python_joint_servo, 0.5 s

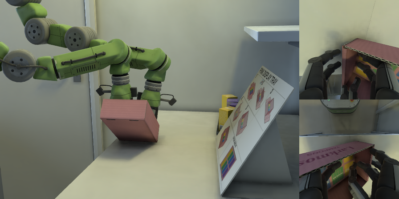R joints -29 11 38 52 140 121 78, 517 56 67, 3 5 -100, 0 100 5, 74, tips 19 -31 146, 18 60 147, -18 29 146, -18 -29 146. L joints -7 26 40 15 44 -110 134, 578 107 34, -17 -12 -98, 5 -99 11, 42, tips 18 29 147, 18 -29 146, -18 -29 147, -18 29 147. Torso joints 758. Base. Camera 868 -1043 405, -23 95 -21, 97 23 -2
right.servo_j([-0.514, 0.190, 0.666, 0.907, 2.444, 2.113, 1.365])
right.gripper.move(0.074)
right.move_thumb(0.019, -0.031, 0.146)
right.move_index(0.018, 0.060, 0.147)
right.move_middle(-0.018, 0.029, 0.146)
right.move_ring(-0.018, -0.029, 0.146)
left.servo_j([-0.114, 0.460, 0.707, 0.263, 0.761, -1.928, 2.346])
left.gripper.move(0.042)
left.move_thumb(0.018, 0.029, 0.147)
left.move_index(0.018, -0.029, 0.146)
left.move_middle(-0.018, -0.029, 0.147)
left.move_ring(-0.018, 0.029, 0.147)
torso.move(0.758)
base.move(0.000, 0.000, 0.000)

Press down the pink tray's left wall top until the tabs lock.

right.servo_j([-0.513, 0.181, 0.686, 0.910, 2.420, 2.139, 1.346])
right.gripper.move(0.064)
right.move_thumb(0.019, -0.028, 0.145)
right.move_index(0.018, 0.052, 0.148)
right.move_middle(-0.018, 0.026, 0.145)
right.move_ring(-0.018, -0.026, 0.145)
left.servo_j([-0.115, 0.461, 0.706, 0.263, 0.761, -1.927, 2.345])
